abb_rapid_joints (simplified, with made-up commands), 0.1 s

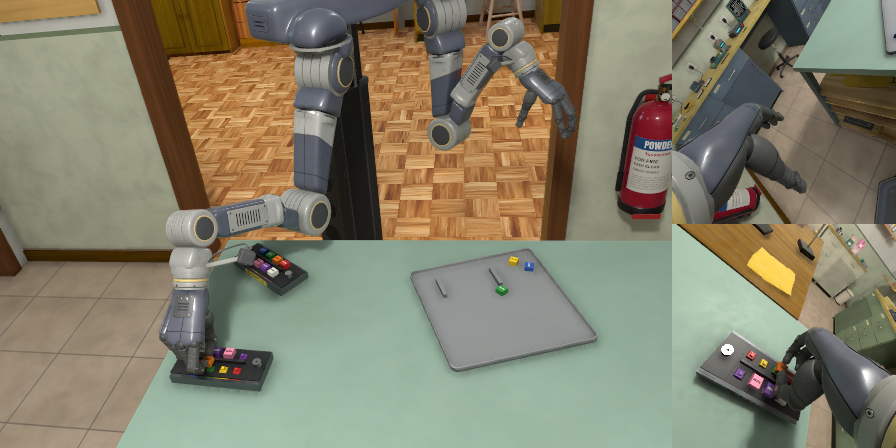R joints 77 35 7 76 12 -78 -25, 224 -721 42, 0 0 -100, 54 -84 0, 5, tips 18 32 107, 18 59 108, 6 45 63, -10 42 56, -22 41 51. L joints -23 12 26 138 -3 -111 -6, 371 200 138, 0 0 -100, -100 0 0, 96, tips 15 12 123, 21 -106 124, 4 -106 125, -13 -107 122, -28 -104 102. Torso joints 558. Base. Camera 940 -1014 775, -62 56 -55, 72 68 -12
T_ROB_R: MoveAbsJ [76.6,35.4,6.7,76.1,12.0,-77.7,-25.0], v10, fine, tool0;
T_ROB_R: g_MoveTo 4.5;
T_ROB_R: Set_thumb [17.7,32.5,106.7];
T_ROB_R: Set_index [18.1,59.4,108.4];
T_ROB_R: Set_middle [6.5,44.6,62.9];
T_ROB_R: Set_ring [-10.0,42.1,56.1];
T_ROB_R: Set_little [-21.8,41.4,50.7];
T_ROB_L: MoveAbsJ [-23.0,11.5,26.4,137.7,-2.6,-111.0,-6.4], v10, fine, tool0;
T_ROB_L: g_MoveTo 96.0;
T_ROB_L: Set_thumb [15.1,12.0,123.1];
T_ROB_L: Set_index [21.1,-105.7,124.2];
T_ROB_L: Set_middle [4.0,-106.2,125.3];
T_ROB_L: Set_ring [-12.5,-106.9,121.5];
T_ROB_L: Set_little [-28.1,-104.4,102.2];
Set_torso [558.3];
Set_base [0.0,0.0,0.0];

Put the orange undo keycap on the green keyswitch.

T_ROB_R: MoveAbsJ [76.5,34.8,6.8,75.6,12.0,-76.7,-25.3], v50, fine, tool0;
T_ROB_R: g_MoveTo 0.0;
T_ROB_R: Set_thumb [17.8,38.8,103.7];
T_ROB_R: Set_index [19.4,52.3,104.9];
T_ROB_R: Set_middle [6.5,44.1,63.5];
T_ROB_R: Set_ring [-10.5,41.6,56.7];
T_ROB_R: Set_little [-21.0,40.7,51.3];
Set_base [0.0,0.1,0.0];
